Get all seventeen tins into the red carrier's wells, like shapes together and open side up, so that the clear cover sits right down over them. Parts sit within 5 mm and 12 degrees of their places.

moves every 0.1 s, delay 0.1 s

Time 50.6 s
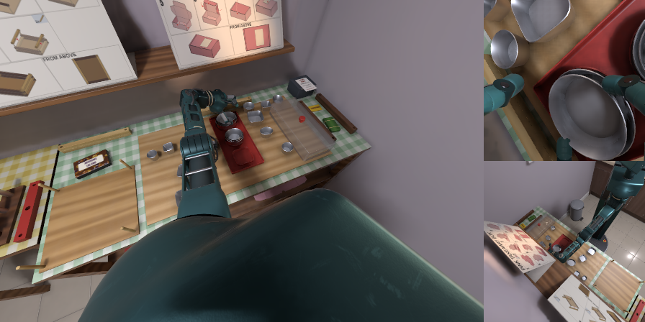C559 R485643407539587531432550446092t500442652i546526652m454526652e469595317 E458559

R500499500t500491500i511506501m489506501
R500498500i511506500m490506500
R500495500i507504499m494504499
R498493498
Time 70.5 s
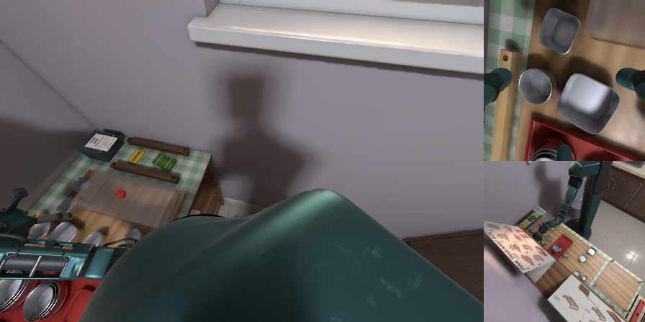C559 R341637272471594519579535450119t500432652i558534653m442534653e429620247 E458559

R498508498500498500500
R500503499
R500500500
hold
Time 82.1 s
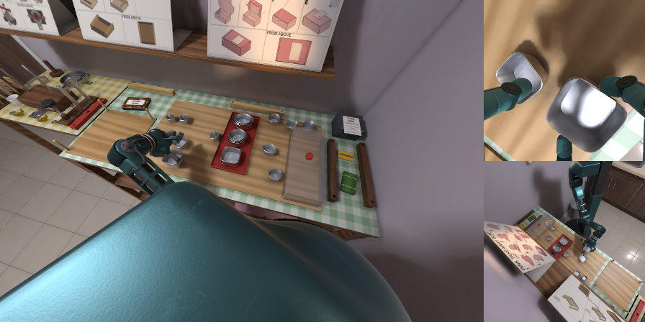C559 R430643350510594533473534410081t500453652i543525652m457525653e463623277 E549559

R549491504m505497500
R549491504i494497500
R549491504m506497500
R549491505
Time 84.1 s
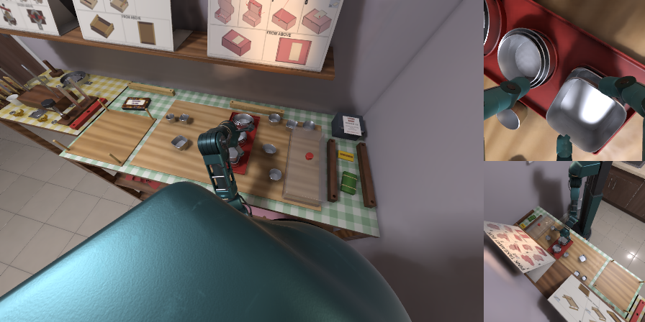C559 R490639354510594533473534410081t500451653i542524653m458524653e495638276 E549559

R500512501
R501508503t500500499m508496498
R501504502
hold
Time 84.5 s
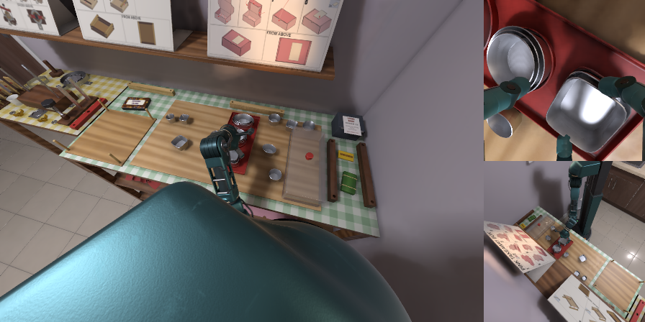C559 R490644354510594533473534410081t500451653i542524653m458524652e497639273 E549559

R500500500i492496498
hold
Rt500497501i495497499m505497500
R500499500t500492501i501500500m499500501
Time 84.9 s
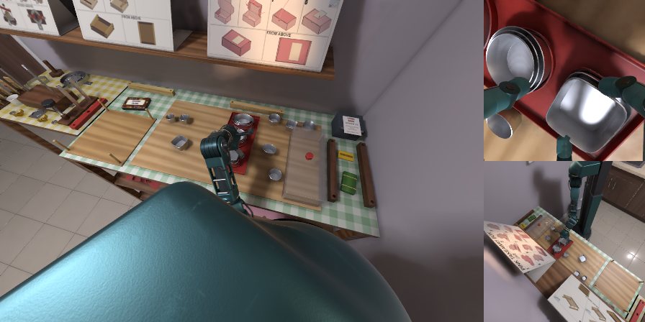C559 R490644354510594533473534410081t500451652i542524652m458524652e497639273 E549559

R500498500t500489500i505503500m495503501
R500497500i506504500m494504500
R501496500i507504501m493504500
R504493504t500499500i505503500
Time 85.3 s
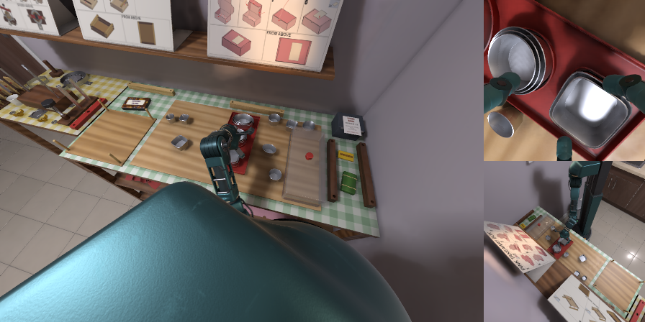C559 R490643354510594533473534410096t500440652i547527652m453527653e497639273 E549559

R509490509500501500500i504502500m496502500
R517491519500502500500
R525494527500502500500
R532496533500503500500
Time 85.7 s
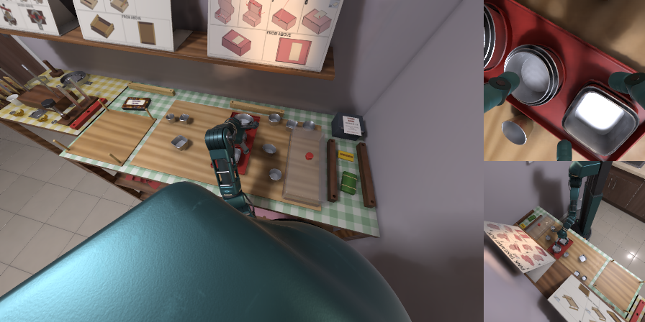C559 R496640360510594533471534411103t500440652i552530652m448530653e497637278 E549559

R535497536500503500500
R536498537500503500500
R536499537501504500500
R536501537501504500500
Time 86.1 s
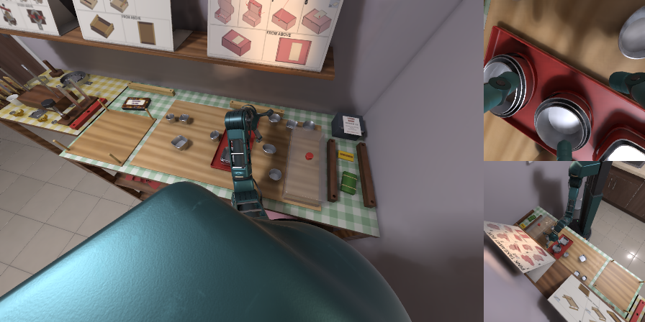C559 R511639376511594531467533412104t500440652i552530652m448530653e503631289 E549559

R536502538501503500500
R535503538501503499500
R535504537501503499500
R535504537501503500500
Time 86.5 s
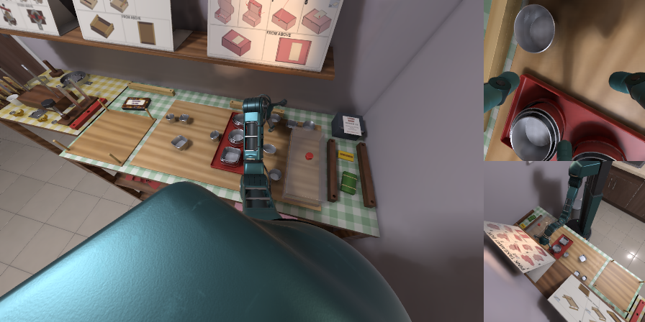C559 R527640392514594531463533413104t500440653i552530652m448530653e510623299 E549559

R535504537501503500500
R532503534501503500500
R528503530501503500500
R520502521
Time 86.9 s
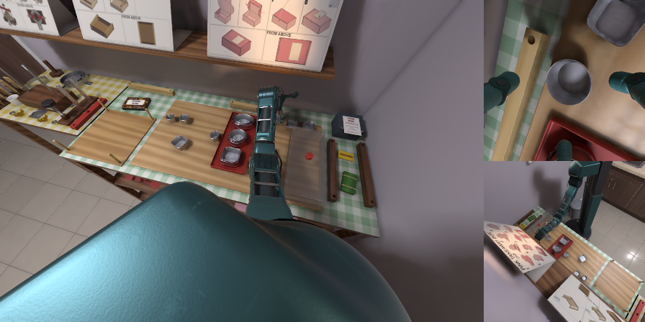C559 R542642407514594530459533415104t500440653i552530652m448530653e517610310 E549559

R512501513501501499500
hold
R501500502
hold
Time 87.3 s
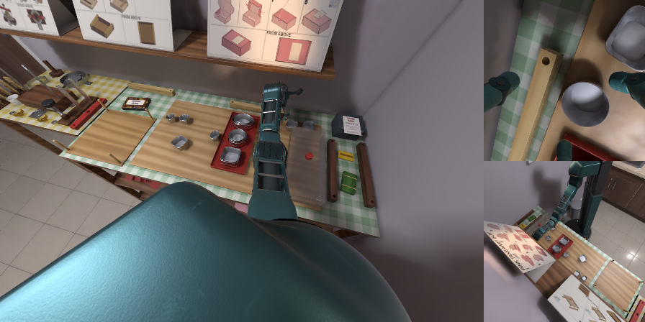C559 R547642412515594530458534416104t500440653i552530652m448530653e520602315 E549559

hold
R499506500t500504500i497499500m502499500
R498512500t500510500i493496500m507496500
R498514500t500512500i489494500m510494500
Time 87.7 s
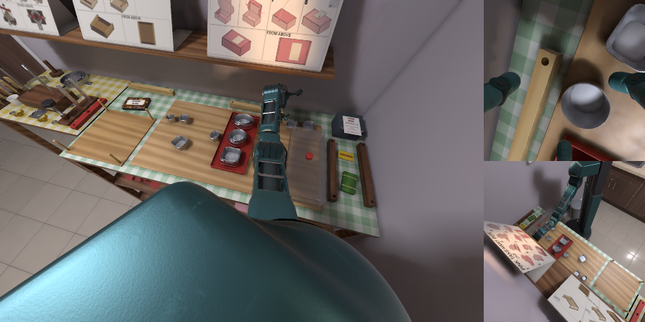C559 R546644412516594530458534416101t500442653i551529652m449530653e520602315 E549559

R499513500i489494500m510494500
R500509500t500507500i490494500m510494500
R500506500i496498500m504497500
Rt500505500i496498500m504497500
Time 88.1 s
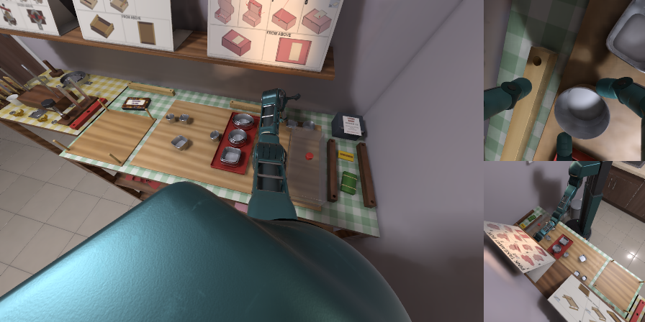C559 R546649412516594530458534416074t500454653i539522652m461523653e520603314 E549559

Rt500501500i499499500m502499500
Rt500503499i494497499m506496499
Rt500507498i489494497m511494497
Rt500510498i485491496m515491496
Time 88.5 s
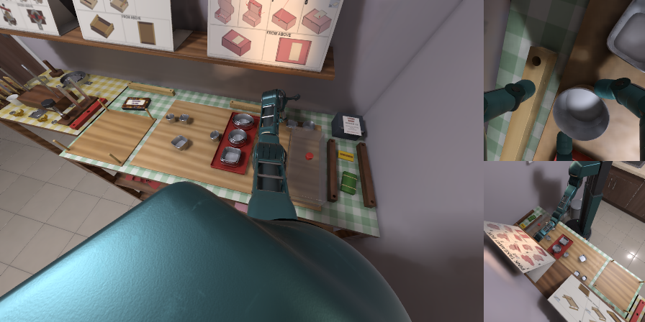C559 R546649412516594530458534416069t500458652i537522652m462522653e520603314 E549559

R500499499
R497493497t500496502i499499501m501499501
R493486495
R482482488m502499500
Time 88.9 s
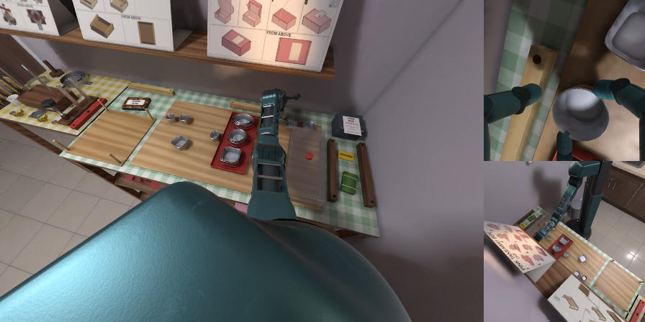C559 R545647411516594530458534416066t500463652i537522653m462522653e519604314 E549559

R472481481t500498500i497498500m504498499
R464480476
R460480473i496497499m504498499
R459482472i495497499m504498499
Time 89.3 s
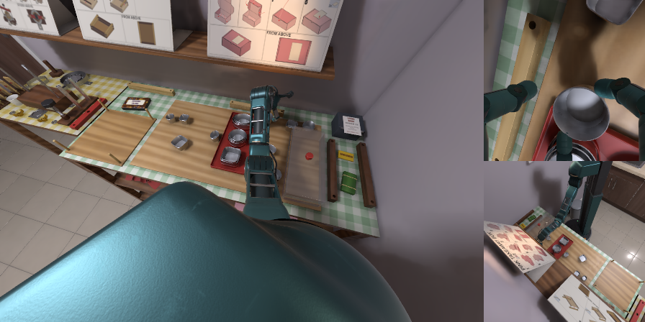C559 R532639403516594531458535416069t500459652i538522653m463521653e514612309 E549559

R458486472m504497499
R457492471i494497499m505497499
R456497470
R458499472i494496499
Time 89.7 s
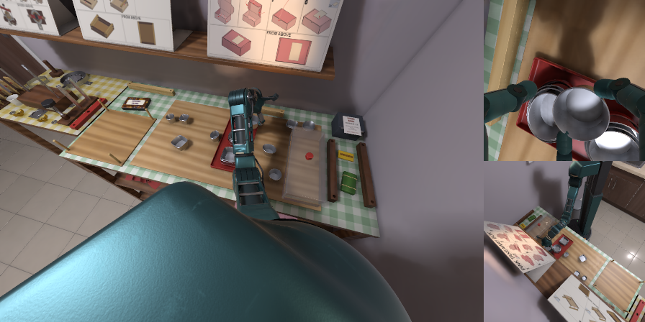C559 R514633391516594531458535416068t500459652i538522653m463521653e504619303 E549559

R463500476m506497499
R472501481i493496498
R481501487m506496499
R490500494i493496498m507496499
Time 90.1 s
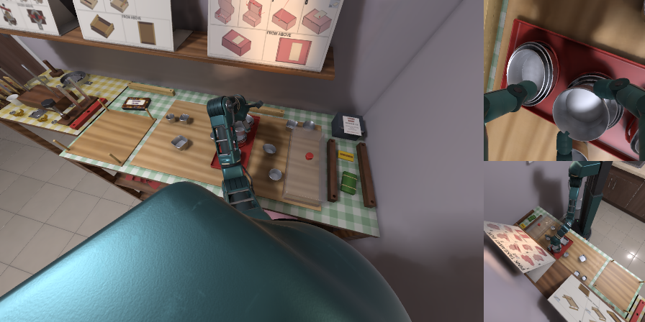C559 R499634381516594531458535416068t500459652i537521653m463521653e496624297 E549559

Ri493496499
Ri492496499
Rm508495499
R500501500
R501507498i492495498
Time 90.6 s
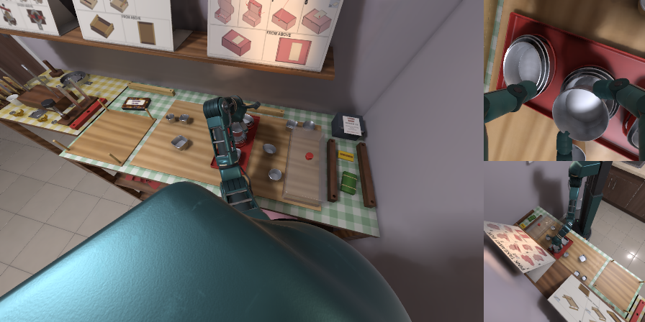C559 R498634380516594530458534416068t500459652i537521653m463521653e494624296 E549559

R501514496m509495498
R501516497i491495498
R500515499
R500512502m510494498
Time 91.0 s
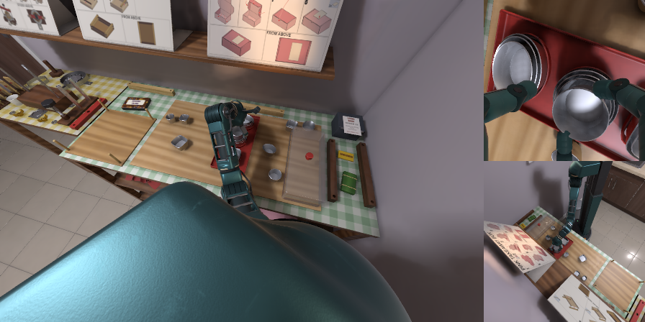C559 R498639379516594530458534416068t500459652i537521652m463521653e495627294 E549559

R501508503i491495498
R501504502
Ri490494498
R500500500m511494497
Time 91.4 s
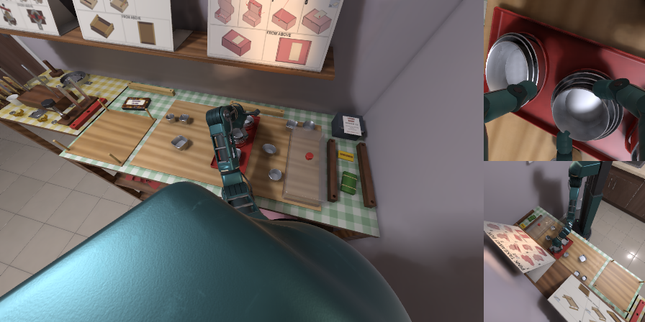C559 R498642380516594530458534416068t500459652i537521652m463521653e495627293 E549559

hold
Rt500497500i493496499m508495498
Rt500491500i498499499m502499499
R500498500t500486500i505503500m496503500
Rt500487500i508505500m492505500
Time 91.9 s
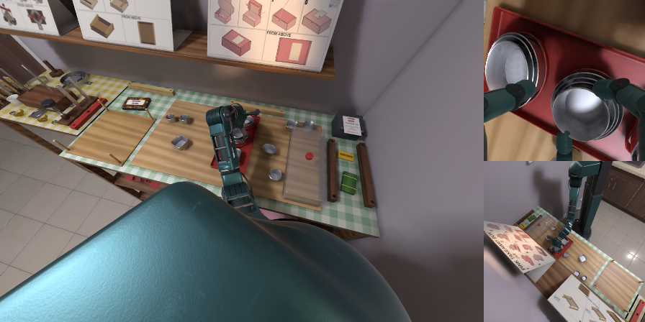C559 R498642380516594530458534416069t500457652i537521653m463521652e495627293 E549559

Ri509505500m491505500
R500498500i508505500m491505500
R500496500
R495493499i503502500
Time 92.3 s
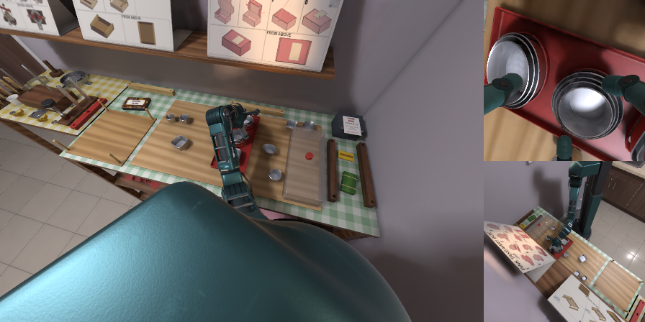C559 R498642380516594530458534416093t500443652i546527653m454527652e495627293 E549559

R487490498501501500500
R474491497
R462496496501501500500
R453500496501502499500
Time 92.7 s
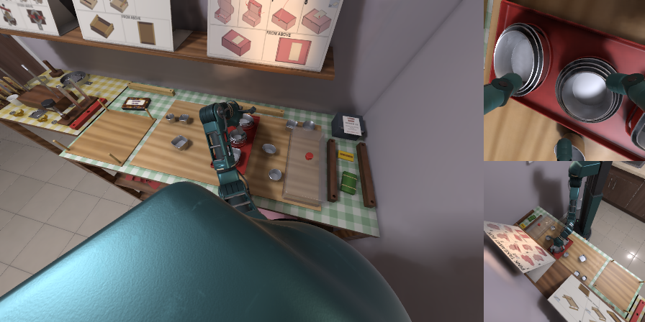C559 R492638380516594531457535417097t500443652i549528653m451528652e492626294 E549559

R449502495502502499500
R448503494502502499500
R448504494
R448504495501501499500
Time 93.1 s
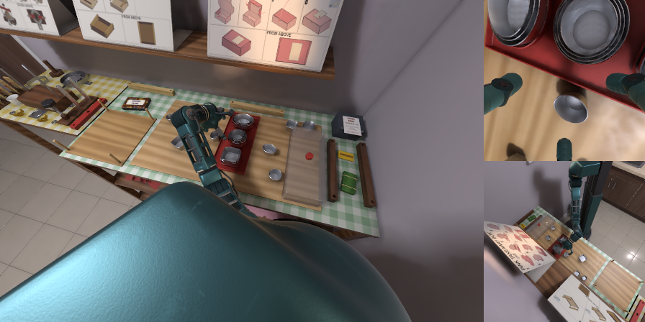C559 R471639378518593533455538419097t500443652i549528653m451528652e480622293 E549559

R448503495502502499500
R448503494502502500500
R449504494502502500500
R453503495
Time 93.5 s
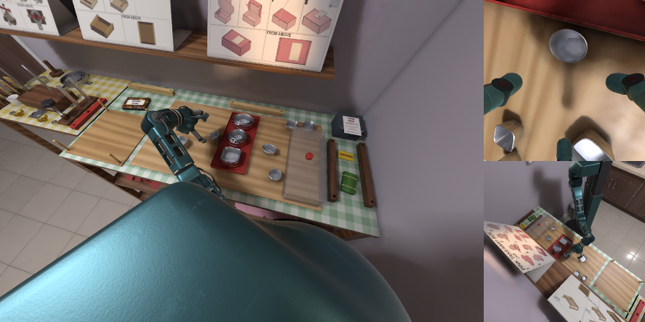C559 R448640376520592534454540421097t500443652i549528653m451528652e467615293 E549559

R459502496501501499500
R471502497
R482502498501501500500
R492501499
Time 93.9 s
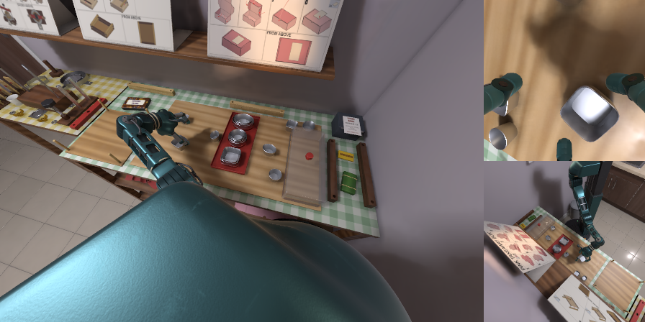C559 R431642374522591536453542423097t500443652i549528653m451528652e456602294 E549559

hold
hold
hold
R500510500t500503500i498499500m503499500
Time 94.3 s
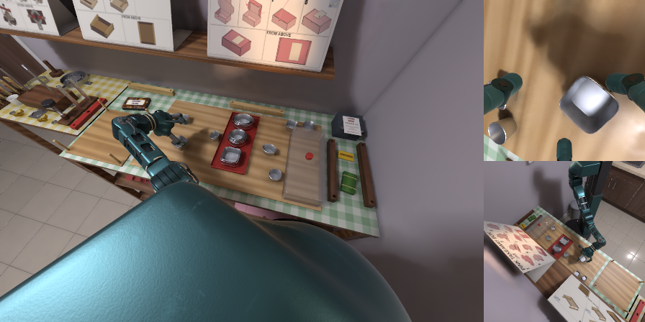C559 R428642374522590536452543423097t500443652i549528653m451528652e454600294 E549559

R500518500t500509500i493496500m507496500
R501517500t500512500i490494500m510494500
R500511500t500512500i490494500m510494500
R500506500t500502500i497498500m504498500
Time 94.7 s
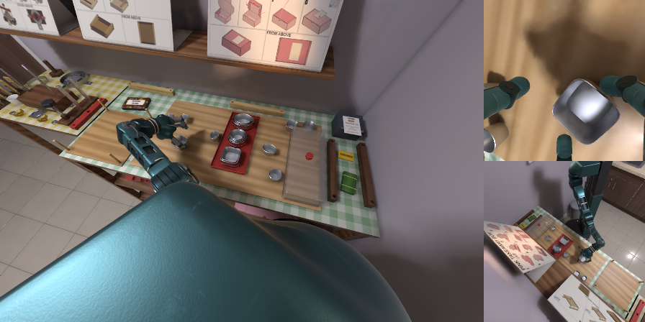C559 R428648374523591536452542423079t500453653i542524653m459524652e454600294 E549559

Rt500506499i492495499m509495499
Rt500509498i487493497m513493497
Rt500511498i485491497m514492497
Ri486492497
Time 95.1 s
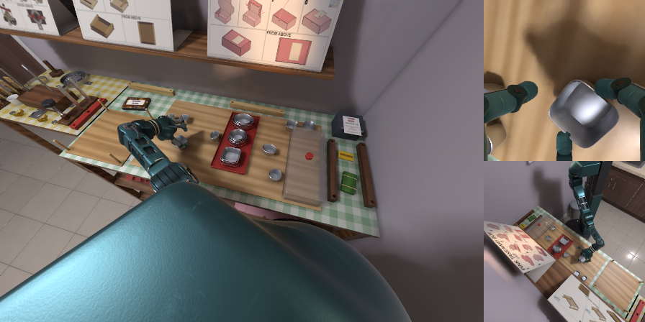C559 R428649374522591536452542423067t500462651i538522652m463521652e454600294 E549559

R501498500t500495501i498499500m501499500
R502494499t500493502i498499500
R506490498500499500500i497498500m502499500
R513489496500497500500m503498500
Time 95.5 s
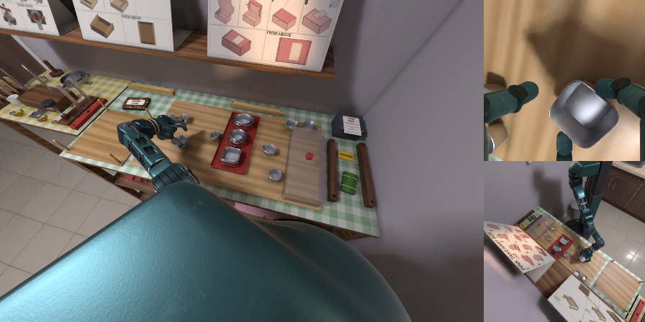C559 R429648374522591536452542423069t500461652i538522653m462522652e454601294 E549559

R522490493499496500500t500499500m504498500
R531490490500495500500i495497500
R539489488500494500500m505497500
R545488485500492500500i495497499
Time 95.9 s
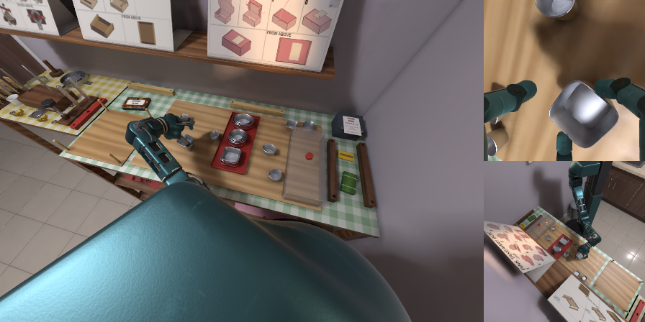C559 R440643370520591537458542420070t500458652i538522653m461522653e462614289 E549559

R548487484500492500500i495497499m506497499
R549487484500492500500i494497499m506496499
R549487485500491500500m507496499
R550488484500491499500
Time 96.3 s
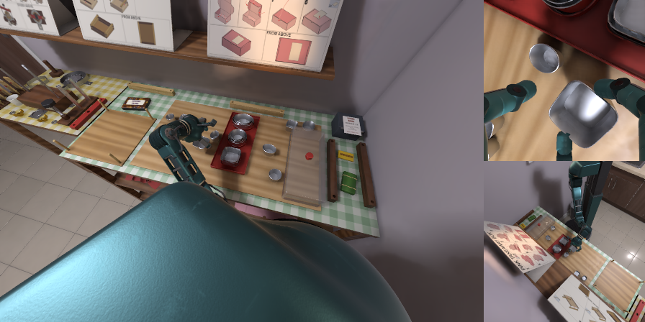C559 R457638364515591539466542416070t500458652i538522653m462522653e477628282 E549559

R550490484500492499500i493496498m507496498
R547494485500492500500m508496498
R543498486500493500500
R533500489500495499500m508495498
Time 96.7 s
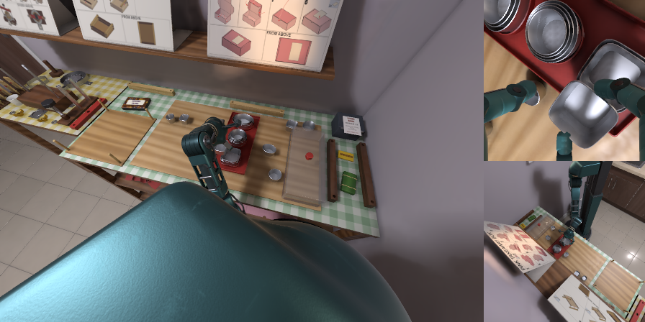C559 R481634356509591541479542412070t500458652i538522653m462522653e490636277 E549559

R522500493500497499500i492495498
R510500497500498500500m509495498
R503500499
Ri491495498
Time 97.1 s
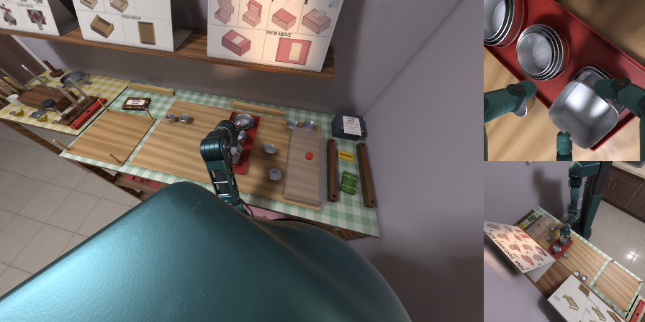C559 R489634353507590542484543411069t500458652i538522652m463522652e497639273 E549559

hold
R500501500t500498500i493496499m507496499
R501507499500501500500
R502514497500502500500
R501516498
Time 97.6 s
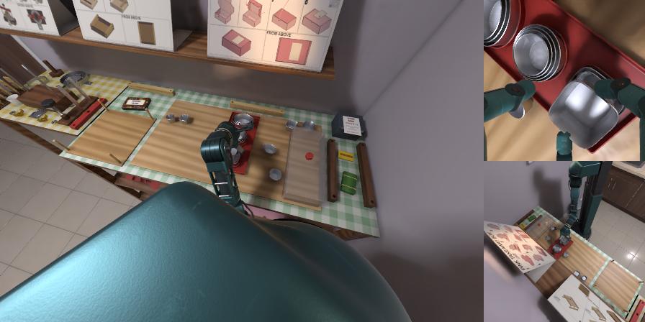C559 R489636353508591542483542411071t500457652i538522652m462522653e497640272 E549559

R500515499
R500512502
R500509504
hold
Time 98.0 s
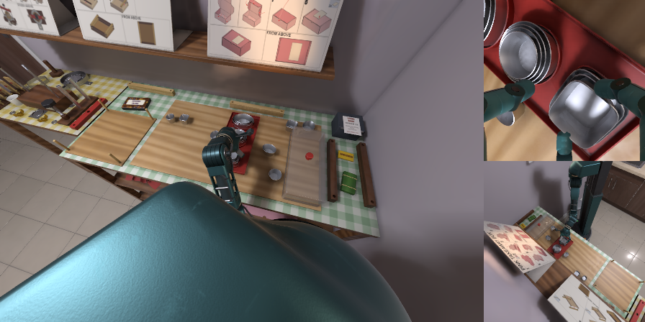C559 R489642353508591542482543411071t500457652i538522652m462522653e498642268 E549559

Rm507496498
R500500500
hold
Rt500497500i495497499m504498499
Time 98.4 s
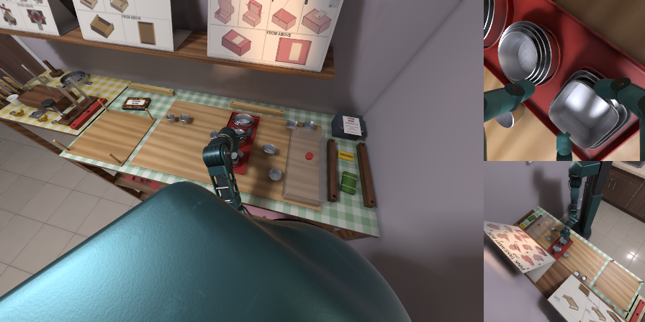C559 R489643354508590542482543411071t500457652i538522652m462522652e499642267 E549559

R500499500t500491500i501500499m498501499
R500498500t500490500i504502500m495503500
R500497500i506503500m494503500
R501496500500501500500i506504500m494503500
R504493498501503500500i505503500m495503500
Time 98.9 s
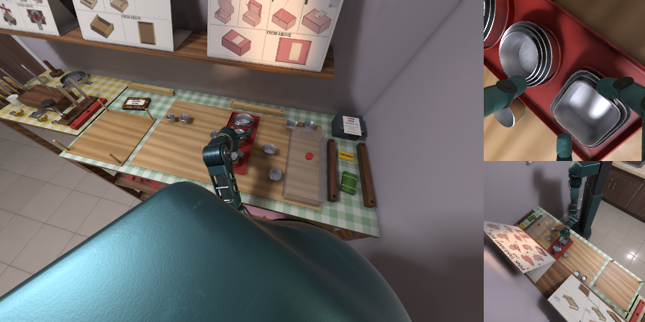C559 R489642354508590542482543411081t500448652i540523652m459524652e499641268 E549559

R508490495502505499500i504502500
R514491491503509499500
R519495488505512499500
R523498486506515498500
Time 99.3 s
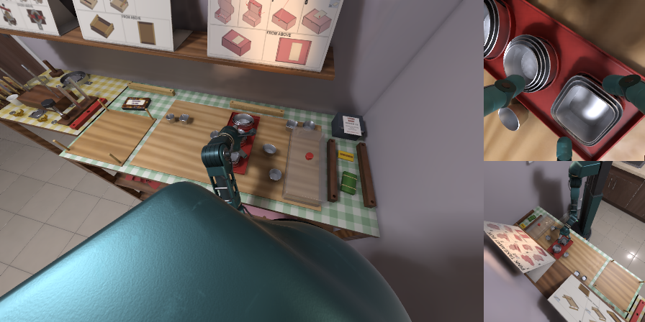C559 R493639352512589544475545414091t500446652i546527652m453527652e498642267 E549559

R525499485506517497500
R525499485506517496500
R525500485506517496500
R525501485505517496500
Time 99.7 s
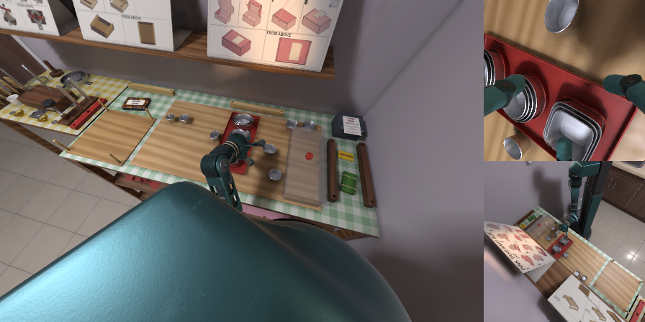C559 R504638345526584547458554427091t500446652i547527652m453527652e500644261 E549559

R525502485505517496500
R525503485505517495500
R525503485505516494500
R525504485504516494500
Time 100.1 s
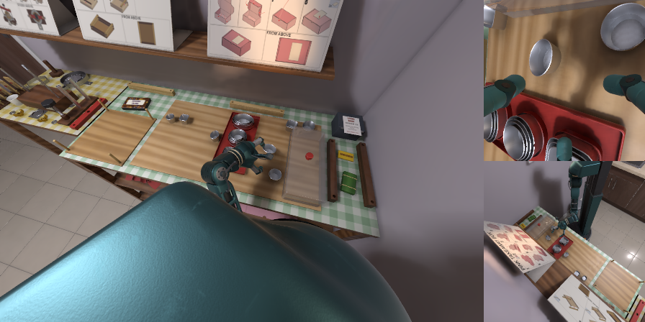C559 R515638338543578545445562444091t500446652i547527652m453527652e502645255 E549559

R525504485504517495500
R525504486503517494500
R525503486503517494500
R524503487503516494500
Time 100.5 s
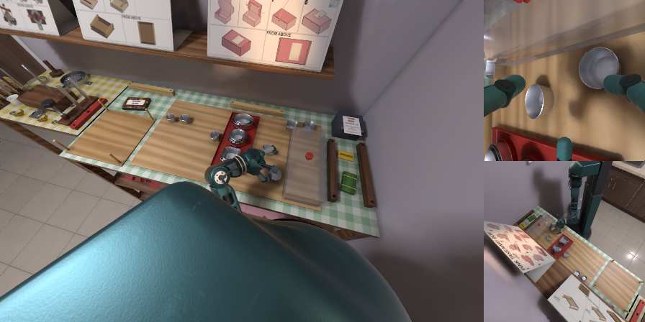C559 R527640331560571537439570463091t500446652i547527652m453527652e504646252 E549559

R521503489502514495500
R515502492501510496500
R509501495501506497500
R505500497
